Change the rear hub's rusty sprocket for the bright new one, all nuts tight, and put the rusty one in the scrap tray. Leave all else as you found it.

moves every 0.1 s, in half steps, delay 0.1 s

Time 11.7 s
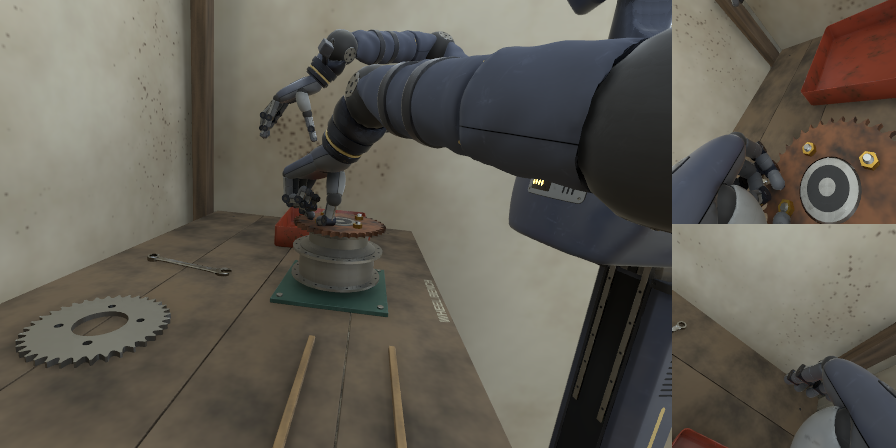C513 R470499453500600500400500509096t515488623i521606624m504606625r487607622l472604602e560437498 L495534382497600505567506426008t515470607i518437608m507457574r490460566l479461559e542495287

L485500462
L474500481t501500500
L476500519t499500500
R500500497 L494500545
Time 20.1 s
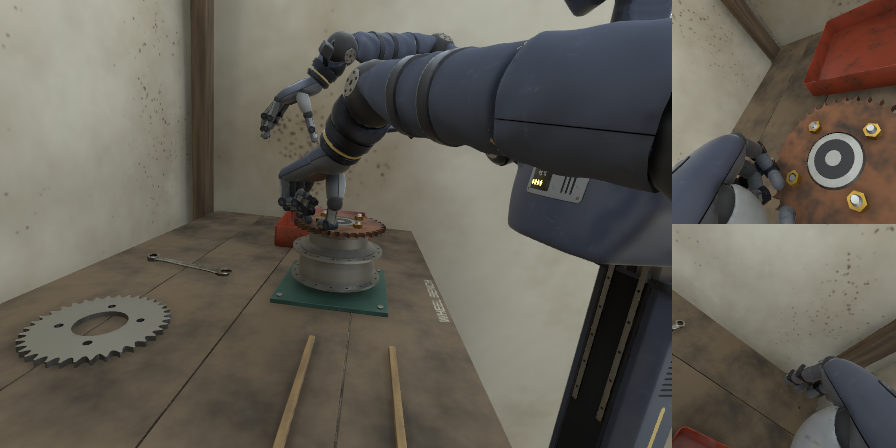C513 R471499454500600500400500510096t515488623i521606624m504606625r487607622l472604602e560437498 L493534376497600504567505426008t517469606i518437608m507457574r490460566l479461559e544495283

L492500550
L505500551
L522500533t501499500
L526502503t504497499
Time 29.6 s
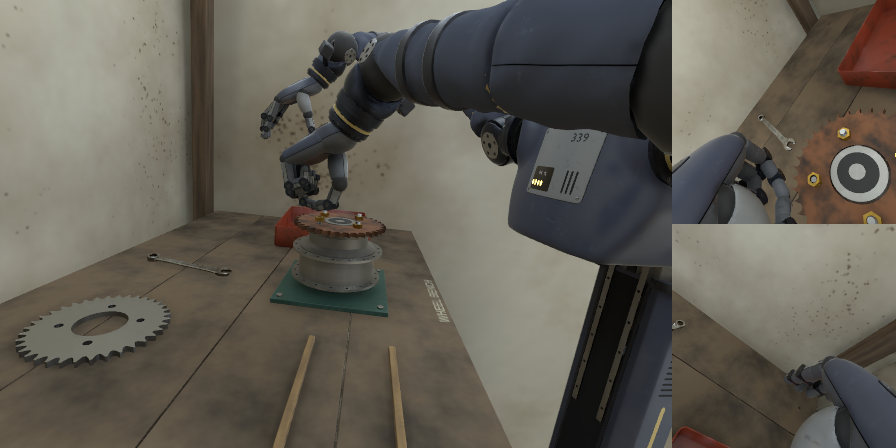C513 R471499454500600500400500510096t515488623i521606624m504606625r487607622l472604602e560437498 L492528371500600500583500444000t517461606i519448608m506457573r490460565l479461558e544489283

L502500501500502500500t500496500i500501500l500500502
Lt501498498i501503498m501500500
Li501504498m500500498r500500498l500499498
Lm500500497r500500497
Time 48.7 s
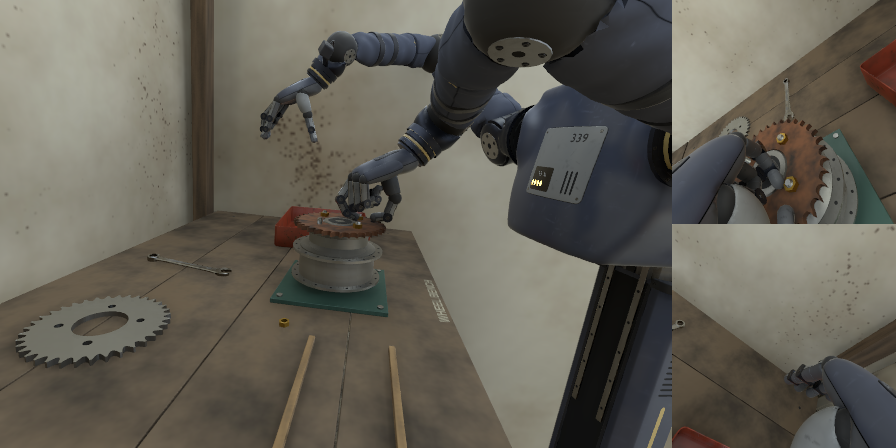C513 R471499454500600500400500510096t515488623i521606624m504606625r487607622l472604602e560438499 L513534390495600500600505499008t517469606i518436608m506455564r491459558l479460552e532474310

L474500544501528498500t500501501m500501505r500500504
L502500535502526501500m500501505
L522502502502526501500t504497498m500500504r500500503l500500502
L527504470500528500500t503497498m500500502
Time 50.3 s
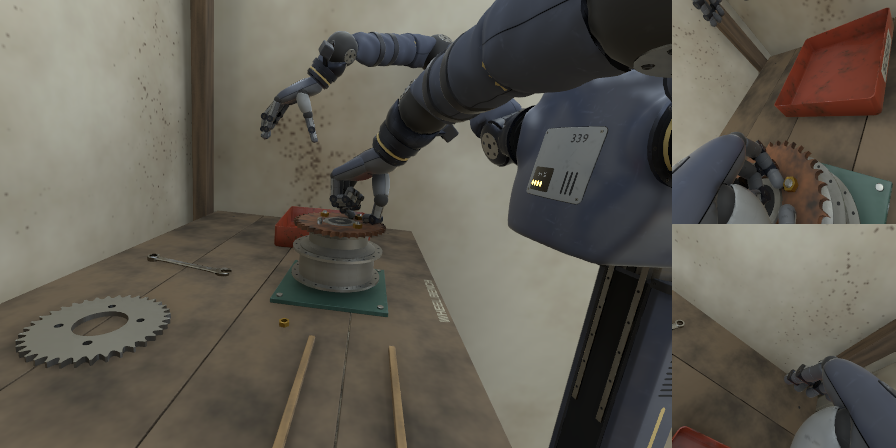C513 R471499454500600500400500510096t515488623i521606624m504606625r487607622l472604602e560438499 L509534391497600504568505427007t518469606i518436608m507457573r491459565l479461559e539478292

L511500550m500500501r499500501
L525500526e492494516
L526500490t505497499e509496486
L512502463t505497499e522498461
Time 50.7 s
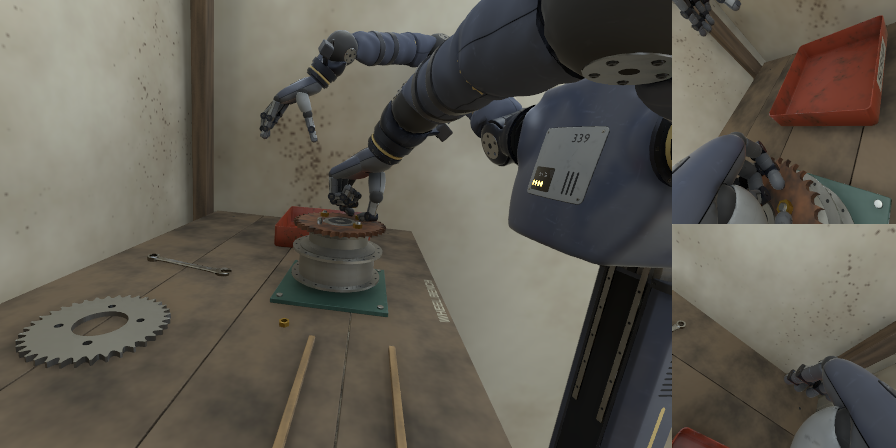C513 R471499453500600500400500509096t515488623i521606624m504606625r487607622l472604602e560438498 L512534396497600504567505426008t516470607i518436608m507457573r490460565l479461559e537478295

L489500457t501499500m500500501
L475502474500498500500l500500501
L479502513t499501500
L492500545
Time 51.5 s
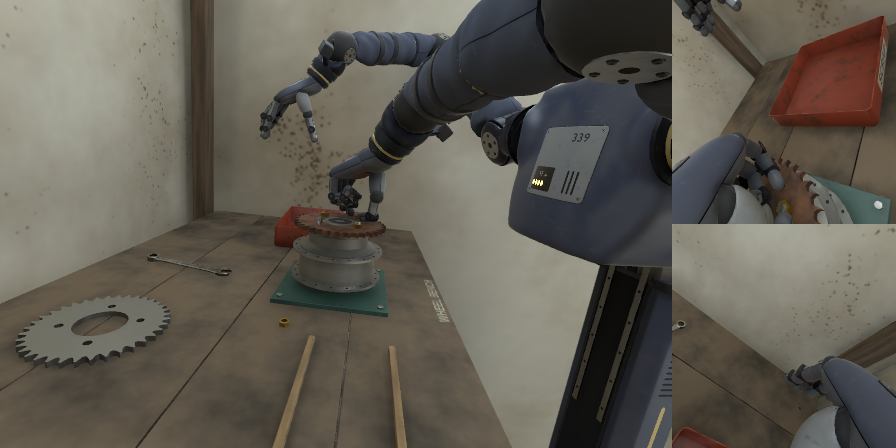C513 R471499454500600500400500509096t515488623i521606624m504606625r487607622l472604602e560438499 L512534397497600504568505426009t516471607i518436608m507457574r490459566l478461560e537478295

L488500454t501499500
L478500464
L487502479i501504499
hold
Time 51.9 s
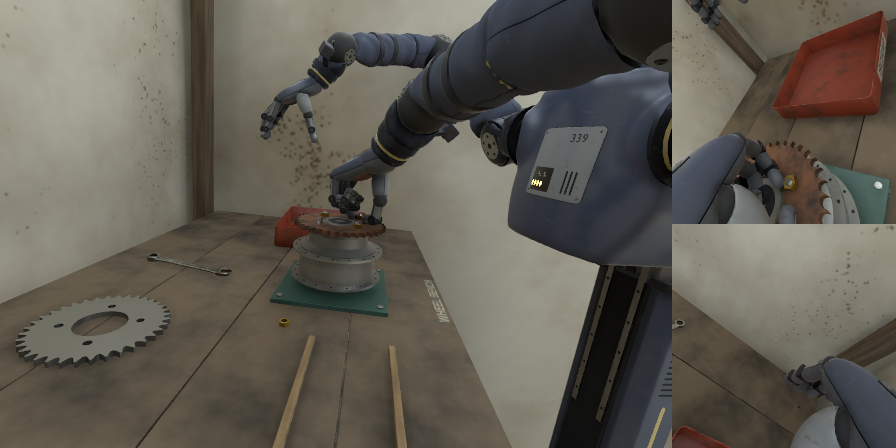C513 R471499454500600500400500510096t515488623i521606624m504606625r487607622l472604602e560438499 L510534389497600504568505427007t518469606i518437608m507457574r490459566l478461560e541478289

hold
L500500503
Lt499500500i499499500
L498500509
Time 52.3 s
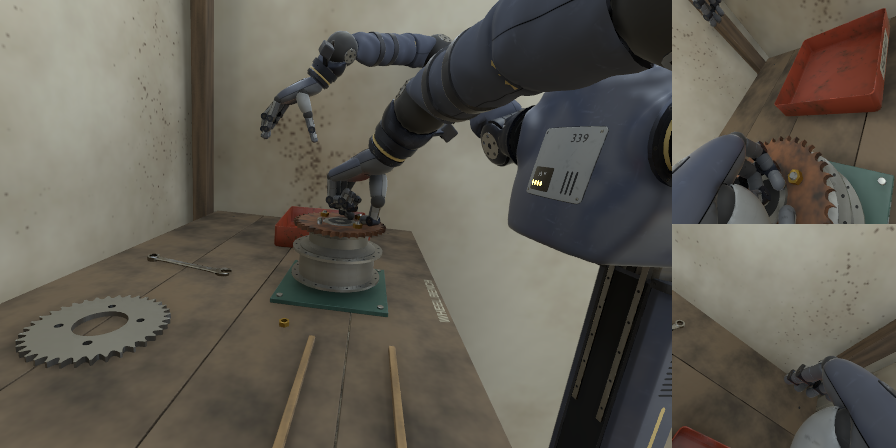C513 R471499454500600500400500510096t515488623i521606624m504606625r487607622l472604602e560438499 L510534389497600504568505427007t518469606i518437608m507457574r490459566l478461560e541478289

L492500535t499501500
L494500552
L510500547
L526500522t501499500
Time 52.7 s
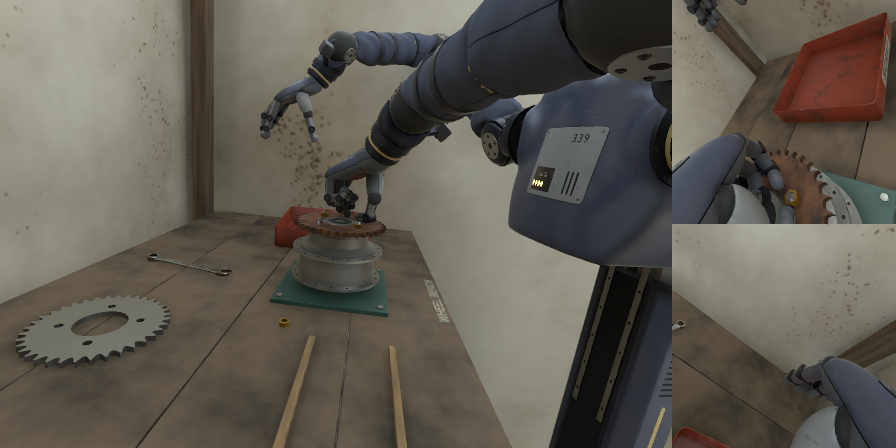C513 R471499454500600500400500510096t515488623i521606624m504606625r487607622l472604602e560438498 L509534395497600503568505427010t514471607i518436608m507457574r490459566l478461560e537478296

L529502490t506497499
L512502466t506497499
R502500504 L489500457t503499499e523496462
R501498496 L476500472t500500499
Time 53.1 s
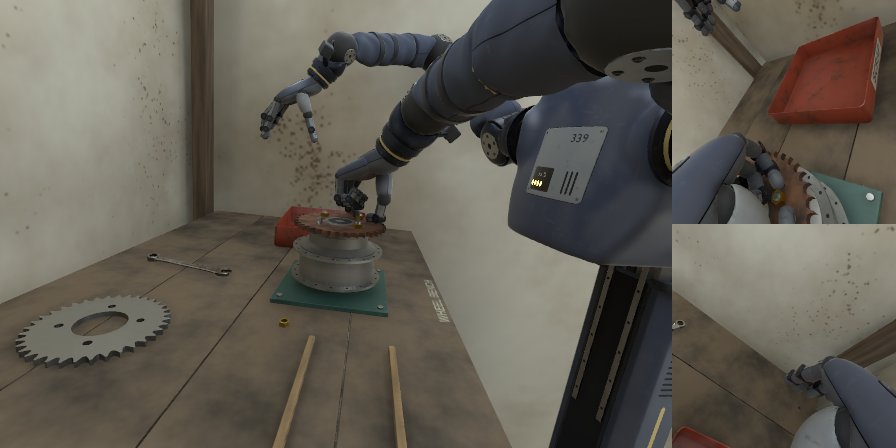C513 R471500455500600500400500510096t515488623i521606624m504606625r487607622l472604602e561438499 L511534392496600504568505427009t519469606i517433609m507457574r490459566l478461560e540478291

L477502512t499501500i501504499
L489500545
L512500549i500501500
L527500524
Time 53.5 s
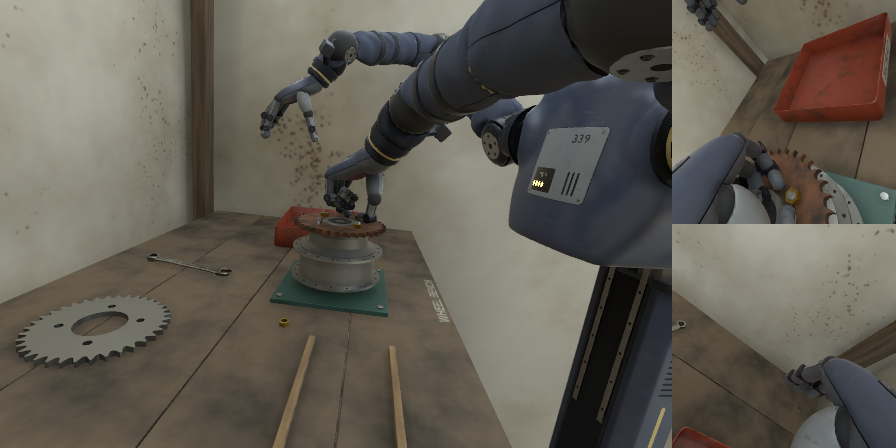C513 R471499454500600500400500510096t515488623i521606624m504606625r487607622l472604602e560438498 L509534395497600504568505427010t515472607i518437608m507457574r490459566l478461560e537478296

L528500492t505497499
R499502504 L511502462t503497499
L488500454t500499500e523496462
L474502471i500502499
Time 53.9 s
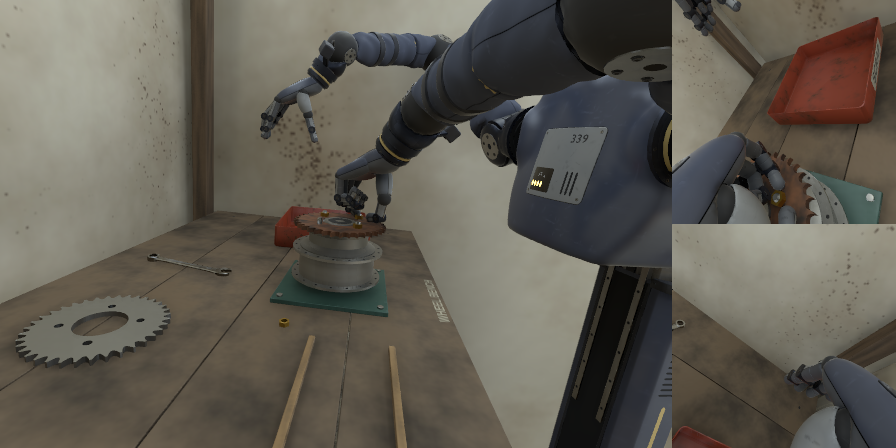C513 R471500455500600500400500510096t515488623i521606624m504606625r487607622l472604602e561438499 L512534393496600504568506426009t518469606i517433609m507457574r490459566l478461560e540478291

L479502513i501504498
L490500546
L511500550
L525500523t501499500
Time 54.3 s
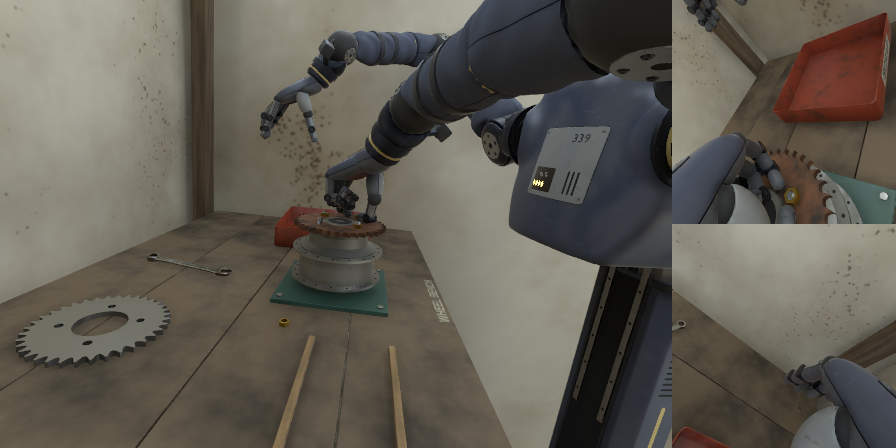C513 R471499454500600500400500510096t515488623i521606624m504606625r487607622l472604602e560438498 L509534396497600504568505427010t514472607i518437607m507457574r490459566l478461560e537477296

L527502489
L511502462t505496498e522498461
R500500503 L489500457e522498464
R501498496 L476502472t501500500i500502500e510500485
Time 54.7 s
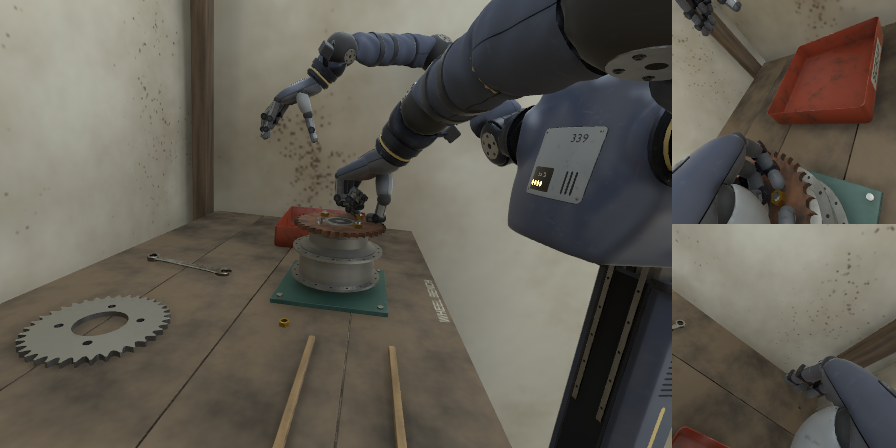C513 R471500455500600500400500510096t515488623i521606624m504606625r487607622l472604602e561438499 L512534393496600504568506427008t519469606i518434608m507457574r490459566l478461560e540477291

L479502513t499501500e489496520
L490498544
L512500549
L525498526t500499500
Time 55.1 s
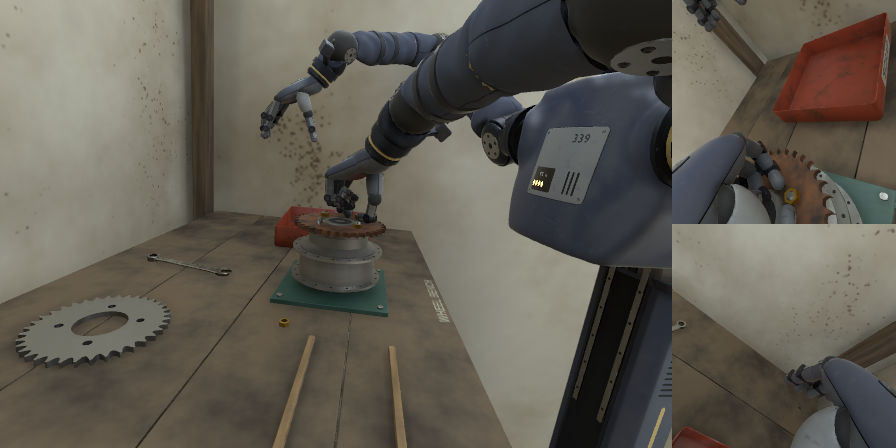C513 R471499454500600500400500510096t515488623i521606624m504606625r487607622l472604602e560438498 L509534395497600504568505427010t515471607i518437608m507457574r490459566l478461560e537477296

L526500490
L509502461t503497499
L488502454t501499500
L476500472
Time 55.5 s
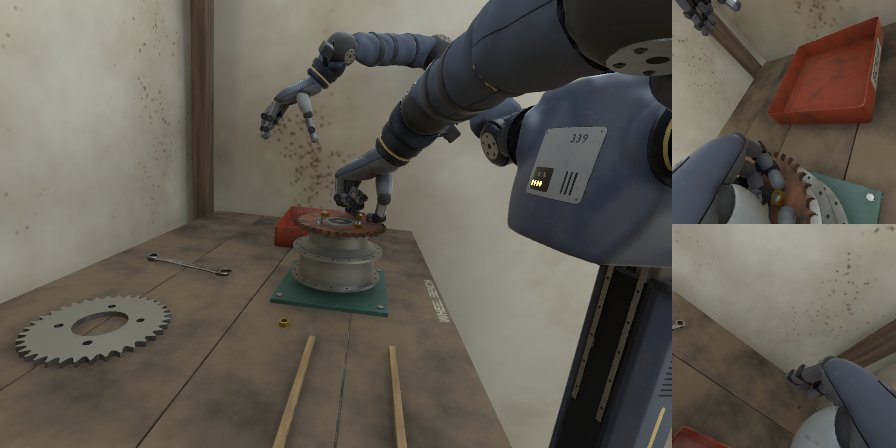C513 R471499455500600500400500510096t515488623i521606624m504606625r487607622l472604602e561438499 L511534392496600504568506426009t518469606i518433609m507457574r490459566l478461560e540478291

L477502512i500504498
L489500545
L511500550e479492542
L527500524
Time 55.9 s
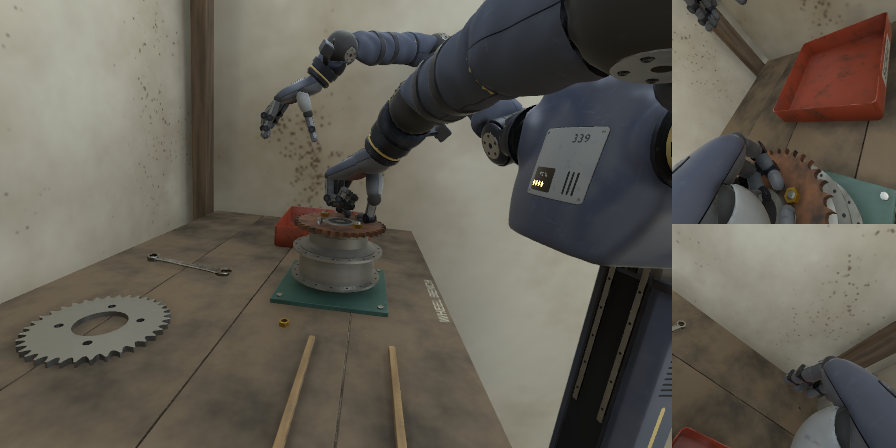C513 R471499454500600500400500509096t515488623i521606624m504606625r487607622l472604602e560438498 L509534396497600504568505427011t513472607i518437607m507457574r490459566l478461560e537477296

L527502489
L511502462t504496498
R500500503 L489500457t501499499
R500498497 L476500472
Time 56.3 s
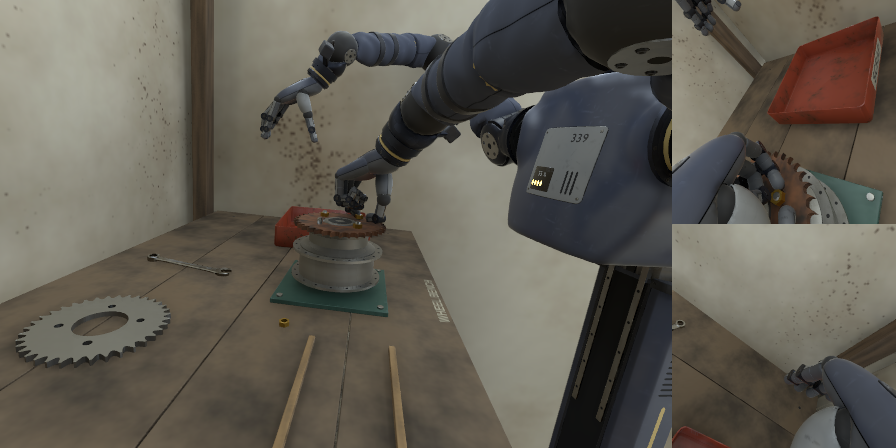C513 R471500455500600500400500510096t515488623i521606624m504606625r487607622l472604602e561438499 L512534393496600504568506427009t518469606i517434609m507457574r490459566l478461560e540477291

L479500513t499501501
L490500546
L512500549e479492545
L525500523
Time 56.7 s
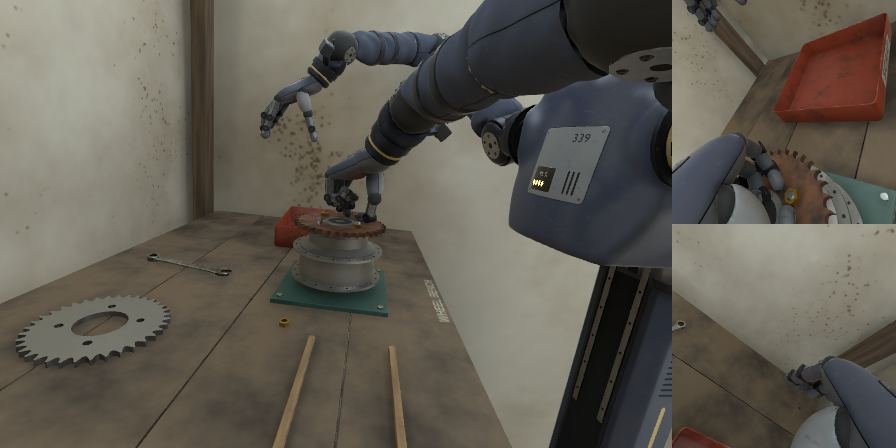C513 R471499454500600500400500509096t515488623i521606624m504606625r487607622l472604602e560438498 L509534396497600504568505427011t513472608i518437607m507457574r490459566l478461560e537477296

L526502490t506497498
L511502462t504496498
L488500454t501499499
L476500463
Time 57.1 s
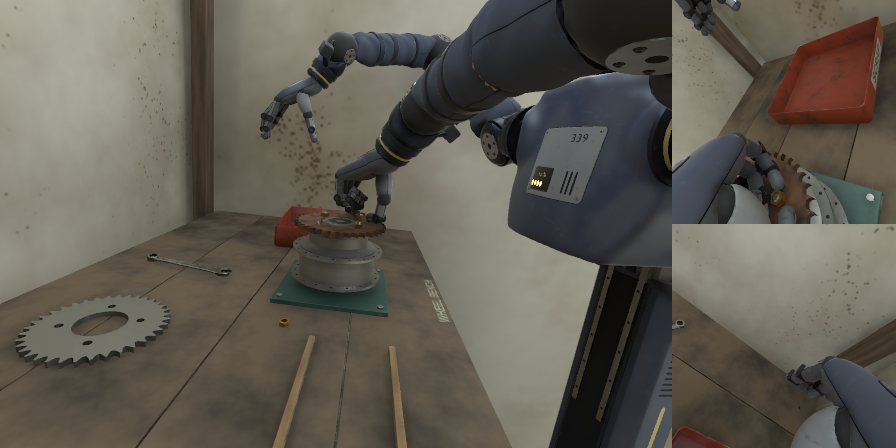C513 R471499455500600500400500510096t515488623i521606624m504606625r487607622l472604602e561438499 L512534393497600504567506426009t518469606i517433609m507457574r490459566l478461560e540477291

L487502479t499501501
L497500495i500501500
hold
hold
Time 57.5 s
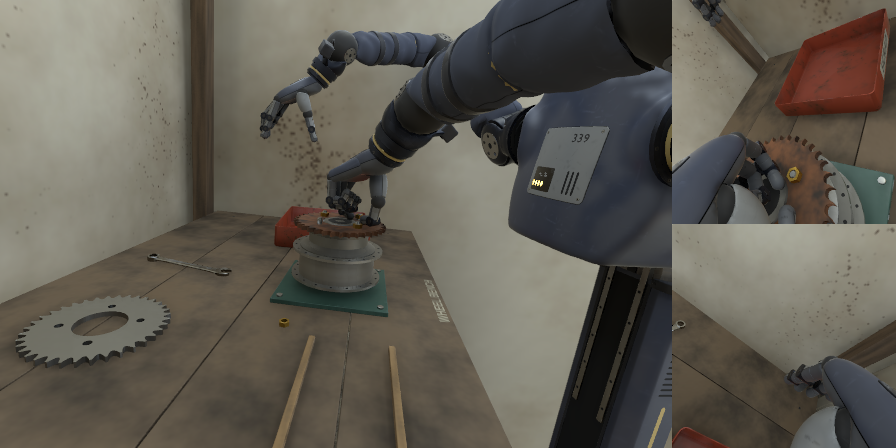C513 R471499454500600500400500510096t515488623i521606624m504606625r487607622l472604602e560438499 L510534389497600504568505427007t518469606i518437608m507457574r490459566l478461560e541478289

hold
L492500525
L489500551e472494550
L506500552
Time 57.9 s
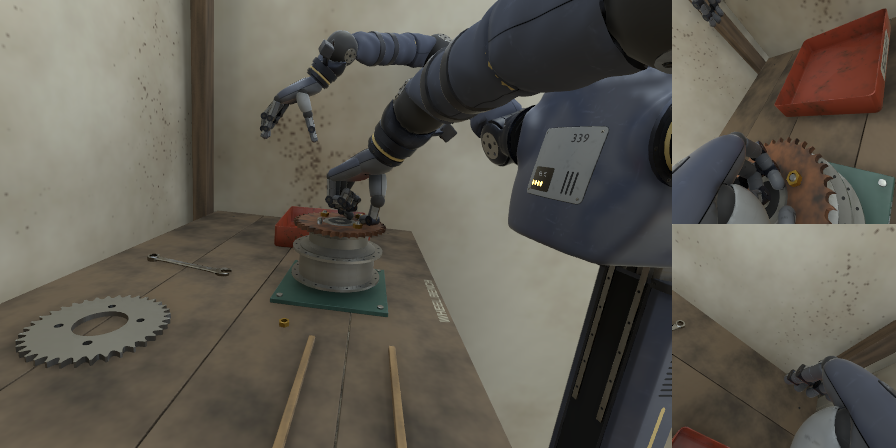C513 R471499454500600500400500510096t515488623i521606624m504606625r487607622l472604602e560438498 L508534394497600504568505427008t517470607i518437608m507457574r490459566l478461560e538477295

L525500533
L528502500
R501502506 L520502472t507497498
R501502506 L495500459
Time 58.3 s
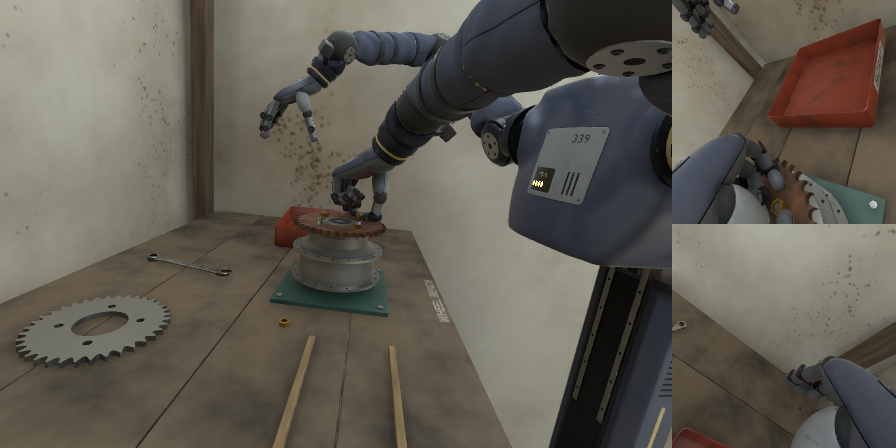C513 R471499454500600500400500509096t515488623i521606624m504606625r487607622l472604602e560438499 L512534395497600504568505427008t517470607i518437608m507457574r490459566l478461560e538477293

L477500465
R501498493 L476502498t499500501
L485500537t499501501e478494539
L505498551
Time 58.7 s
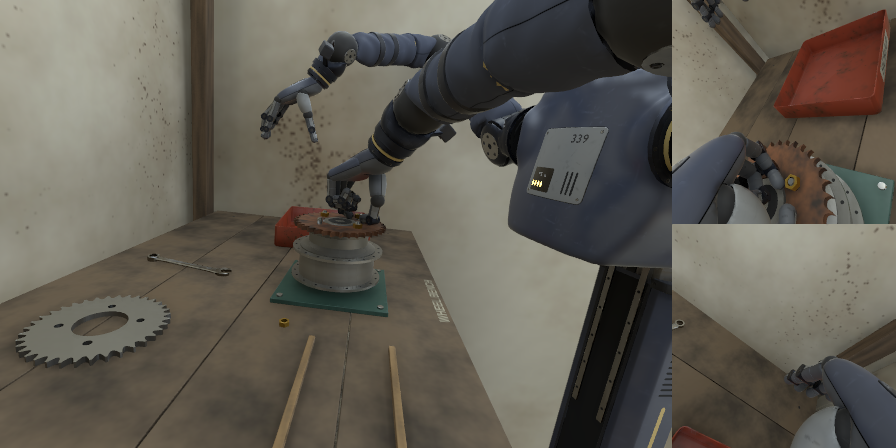C513 R471499454500600500400500510096t515488623i521606624m504606625r487607622l472604602e561438499 L509534392497600504568505427007t518469606i518437608m507457574r490459566l478461560e538477295

L523500535
L528502500
L520502470t506497498
L496500458t503498499
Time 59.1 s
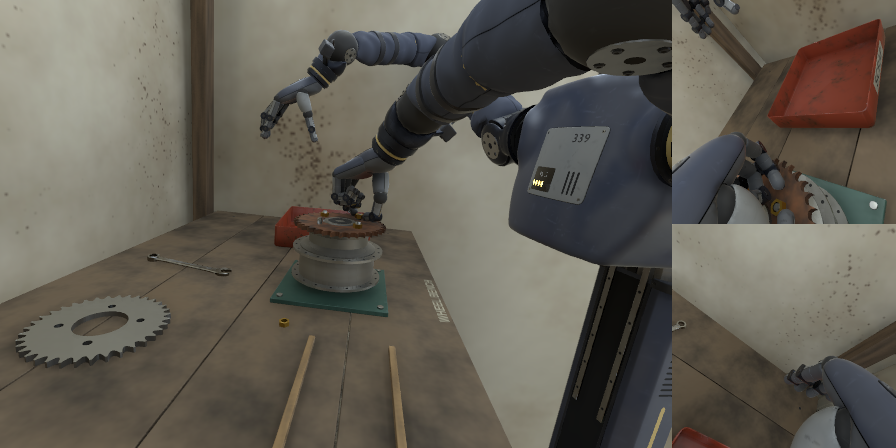C513 R471500454500600500400500509096t515488623i521606624m504606625r487607622l472604602e560438499 L513534394497600504568505427008t518469606i518436608m507457574r490459566l478461560e538477293

L478500467t501499500
L476502498t499500500
L484500539e478494539
L505500551
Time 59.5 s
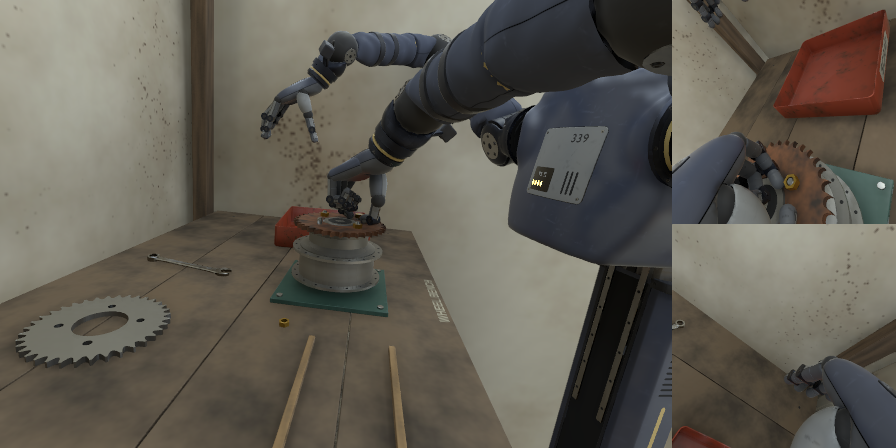C513 R471499453500600500400500510096t515488623i521606624m504606625r487607622l472604602e561438499 L509534394497600504568505427007t518469606i518437608m507457574r490459566l478461560e538477295

L523500535
L528500500
L517502467t505496499
L494500454
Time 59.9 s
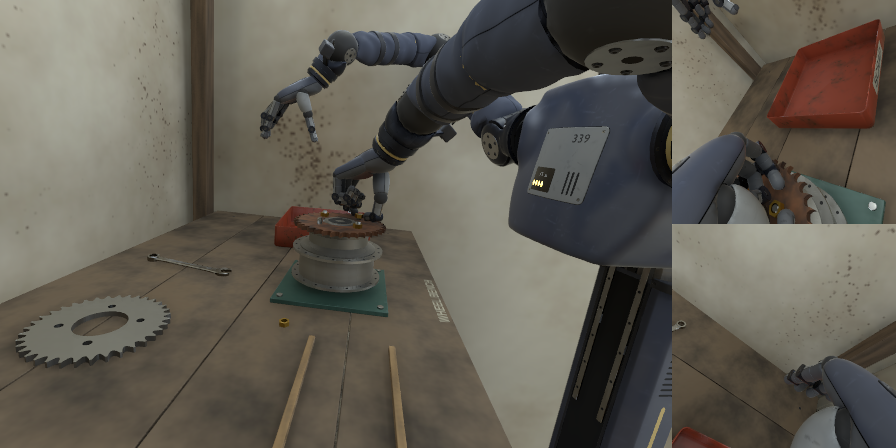C513 R471499454500600500400500509096t515488623i521606624m504606625r487607622l472604602e560438499 L513534395497600504568505427008t517470606i518437608m507457574r490459566l478461560e538477293

L478500461t501500500
L483502473t500501500
L495500491t499501500
Li500501500
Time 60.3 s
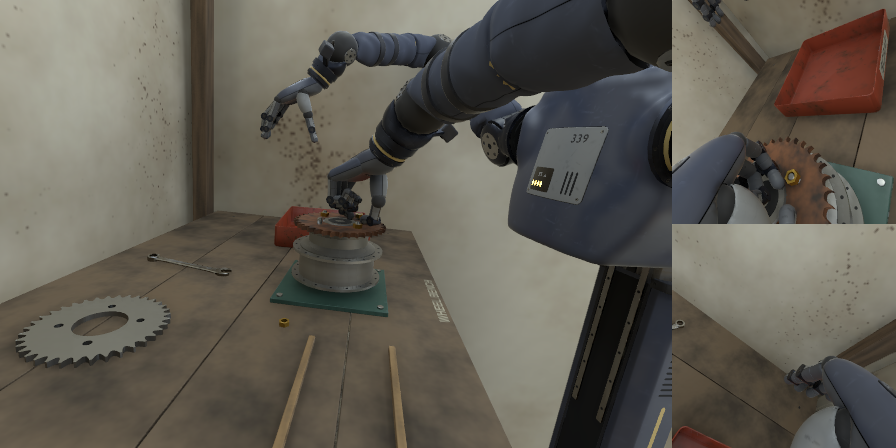C513 R471499454500600500400500510096t515488623i521606624m504606625r487607622l472604602e561438499 L510534388497600504568505427008t518469606i518437608m507457574r490459566l478461560e541478289

hold
hold
hold
hold
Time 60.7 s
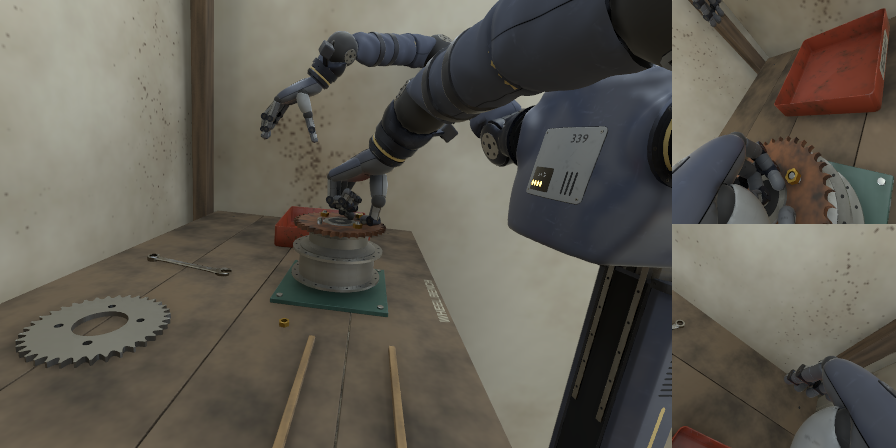C513 R471499454500600500400500510096t515488623i521606624m504606625r487607622l472604602e561438499 L510534389497600504568505427008t517469606i518437608m507457574r490459566l478461560e541478289

L498498499i500499500
hold
hold
hold
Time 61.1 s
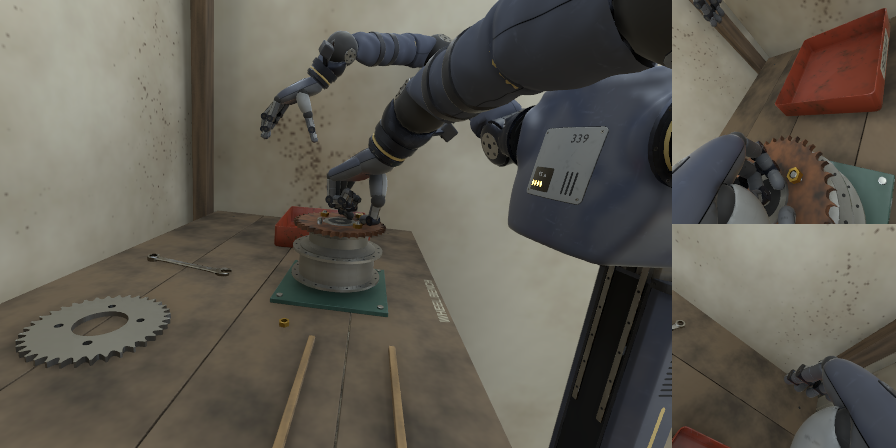C513 R471499454500600500400500510096t515488623i521606624m504606625r487607622l472604602e560438499 L509534389497600504568505427008t517470606i518436608m507457574r490459566l478461560e541477289

L494500526e485494524
L491500552e472492550
L506500552
L523500532
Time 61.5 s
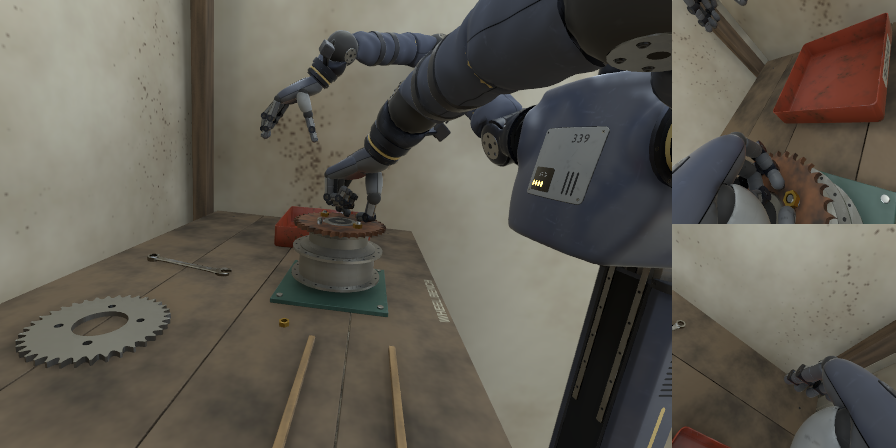C513 R471499454500600500400500509096t515488623i521606624m504606625r487607622l472604602e560438499 L509534396497600504568505427010t513472607i518436608m507457574r490459566l478461560e537476296

L528500500t504498499
L520502470t506497498
R501500506 L496502458t502499499
R500500497 L477500465i500502500
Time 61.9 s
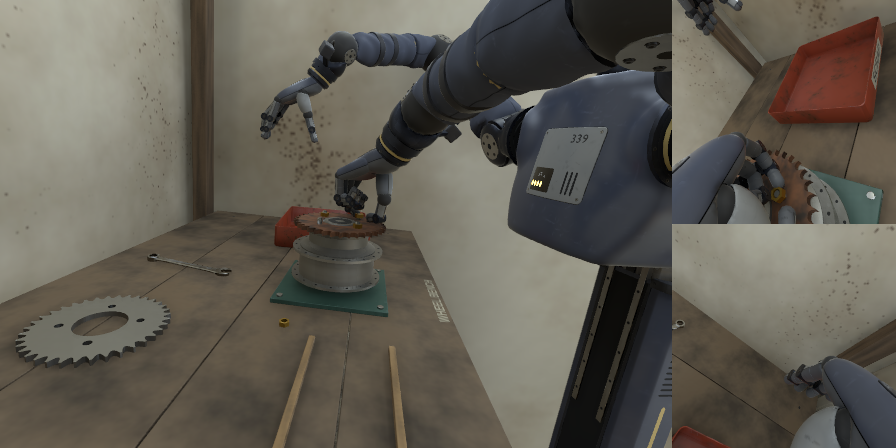C513 R471499455500600500400500510096t515488623i521606624m504606625r487607622l472604602e561438499 L512534392496600504568505427009t518469606i517433609m507457574r490459566l478461560e540477291

L476502501t499500501
L484500539i500503499e477496541
L505498551i500500499e477490543
L523500535
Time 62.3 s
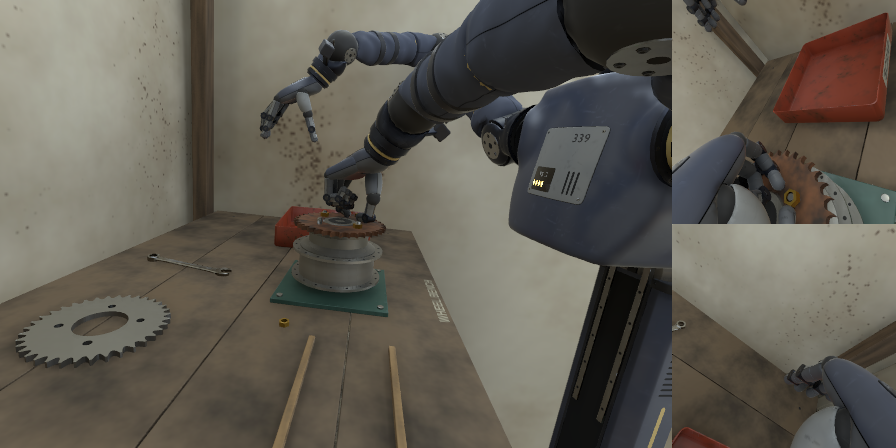C513 R471499454500600500400500510096t515488623i521606624m504606625r487607622l472604602e560437498 L509534396497600503568505427010t513472607i518437608m507457574r490459566l478461560e537476296

L530500499
L523502469t507497498
R501500506 L496502458
R500498500 L478502467i500502500
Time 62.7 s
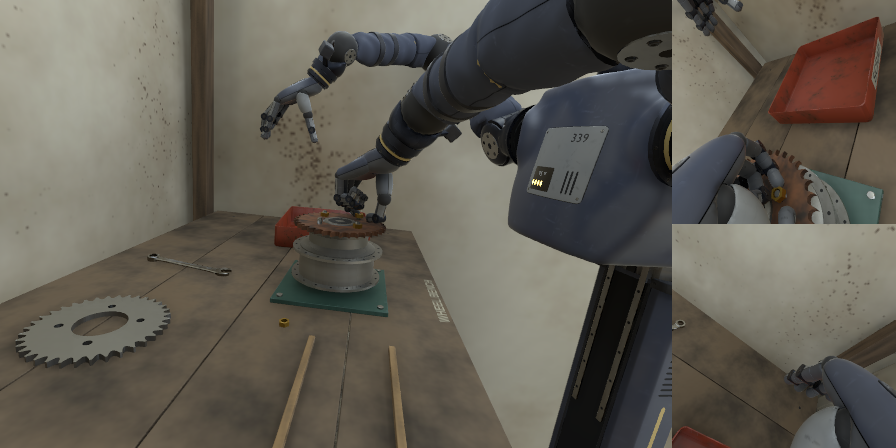C513 R471500455500600500400500510096t515488623i521606624m504606625r487607622l472604602e561438499 L512534392496600504568505427009t518469606i517433608m507457574r490459566l478461560e540477291

L476502501t499500500i501505499
L484498539
L505498551i500501500e477492543
L523500535
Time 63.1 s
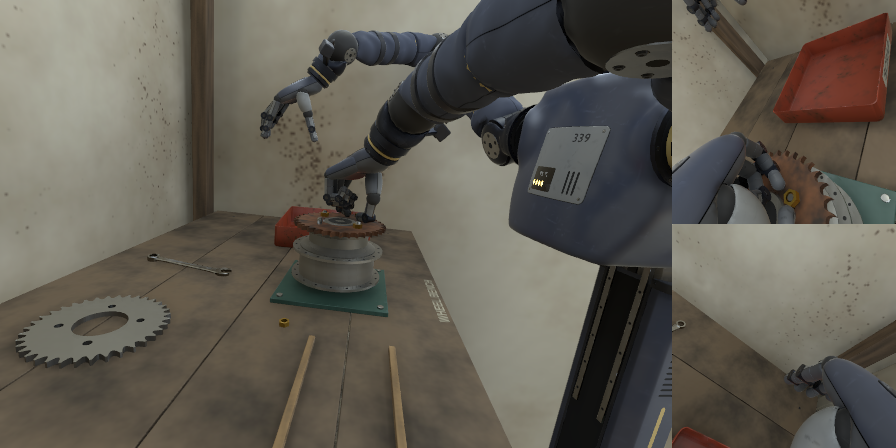C513 R471499454500600500400500510096t515488623i521606624m504606625r487607622l472604602e560438499 L509534396497600504568505427009t513471607i518438608m507457574r490459566l478461560e537477296

L530500499t505498499i500499500
L521502471t507497499
L495500459
L477500465
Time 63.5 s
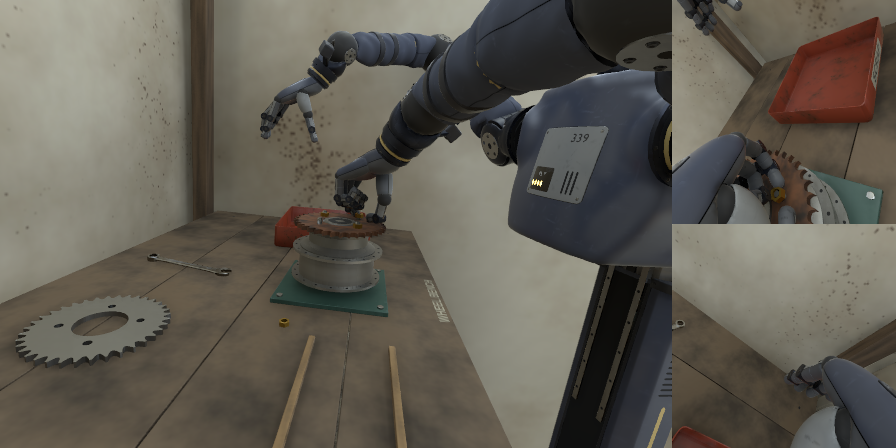C513 R471499455500600500400500510096t515488623i521606624m504606625r487607622l472604602e561438499 L511534391497600504568505427009t518469606i518434608m507457574r490459566l478461560e539477292

L477502499t500501500i500504499
L485500537e478494539
L505498551
L522498536t499500500
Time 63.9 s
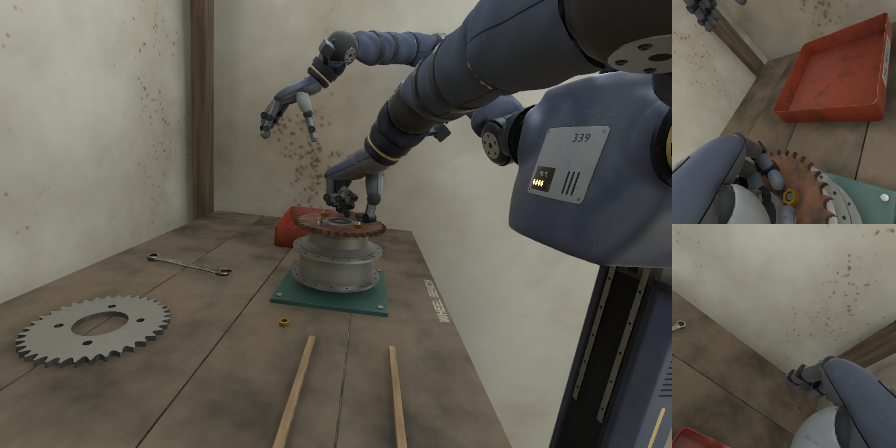C513 R471499454500600500400500510096t515488623i521606624m504606625r487607622l472604602e560438499 L509534395497600503568505427010t514472607i518437608m507457574r490459566l478461560e537476296

L528500500t503497499
L518502468t505496498
L494502454t502499499
L479500459t501500500
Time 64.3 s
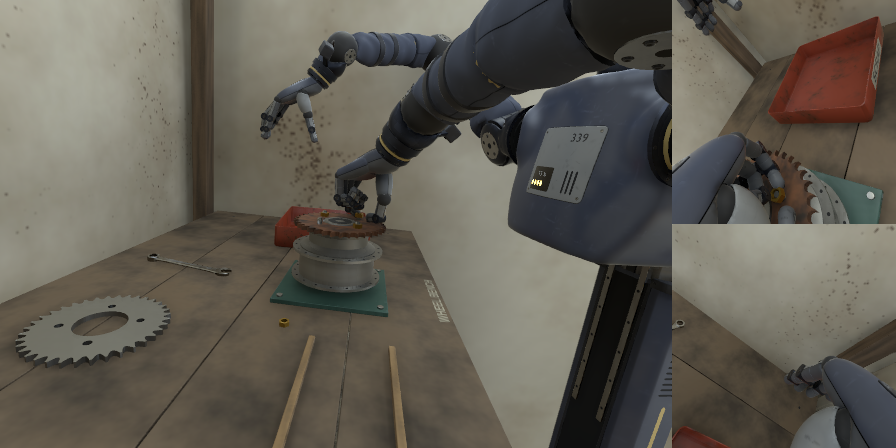C513 R471500455500600500400500510096t515488623i521606624m504606625r487607622l472604602e561438499 L512534392496600504568506426009t518469606i517433609m507457574r490459566l478461560e539477292

L482502472t499500501
hold
Lt499500500
hold
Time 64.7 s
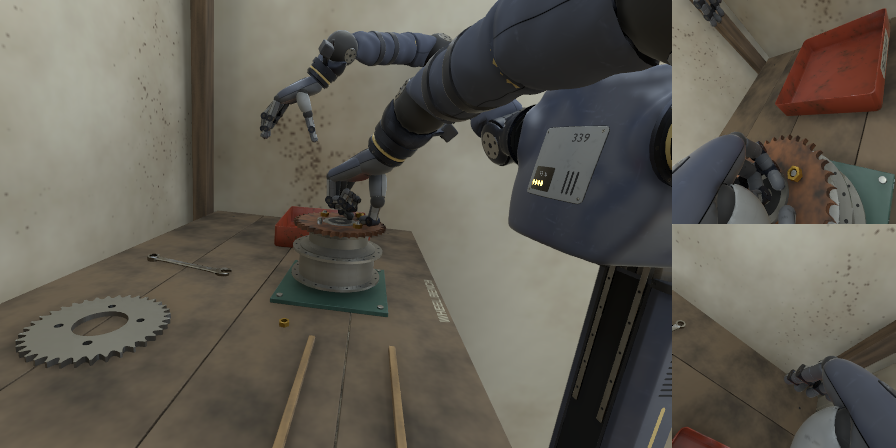C513 R471499454500600500400500510096t515488623i521606624m504606625r487607622l472604602e560438499 L509534388497600504568505427007t517469607i518437608m507457574r490459566l478461560e541477289

hold
hold
L496496507t500503500i499497500
L496494517500498500500
